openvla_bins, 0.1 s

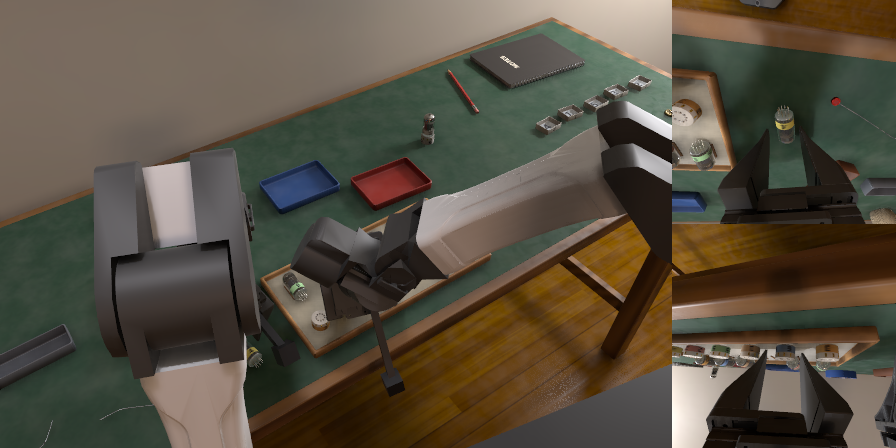R 22 110 832, -18 0 98, -96 20 -17, 44. L -125 162 794, -13 60 79, -72 50 -49, 40. Camera 686, -3 -71 -70

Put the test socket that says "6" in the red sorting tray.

129 129 129 128 128 128 150 128 127 128 116 137 121 136
